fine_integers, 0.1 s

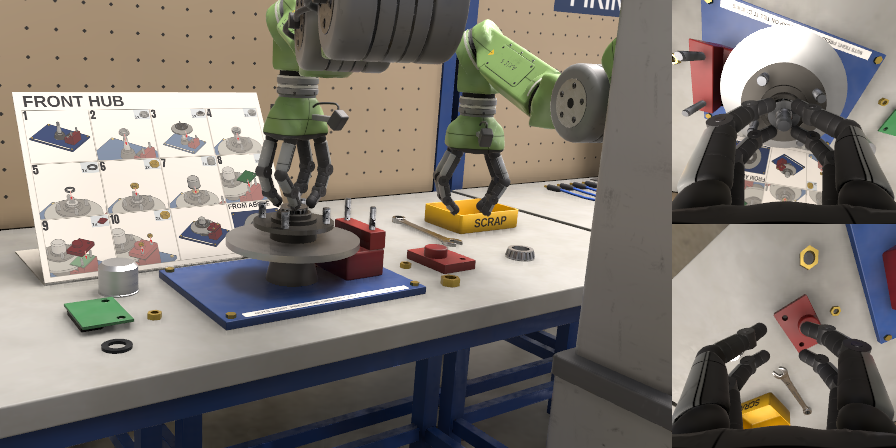R 483 -307 109, 0 0 -100, 52 86 0, 37, tips 18 -26 147, 18 26 147, -18 26 147, -18 -26 147. L 528 7 136, -1 0 -100, -24 97 0, 16, tips 18 15 145, 18 -17 146, -18 -16 146, -18 16 146. Base. Camera -394 571 364, 80 -55 -24, -56 -83 5
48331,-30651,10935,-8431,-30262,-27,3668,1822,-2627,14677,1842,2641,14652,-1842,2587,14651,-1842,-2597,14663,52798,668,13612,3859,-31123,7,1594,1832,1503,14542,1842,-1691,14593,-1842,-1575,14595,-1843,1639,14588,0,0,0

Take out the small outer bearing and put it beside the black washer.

48320,-30648,10950,-8432,-30267,-10,3720,1823,-2684,14691,1842,2689,14676,-1842,2622,14659,-1842,-2633,14671,52798,701,15770,3854,-31135,7,94,1828,666,14231,1842,-37,13941,-1842,85,13942,-1842,-8,13938,-11,-3,3
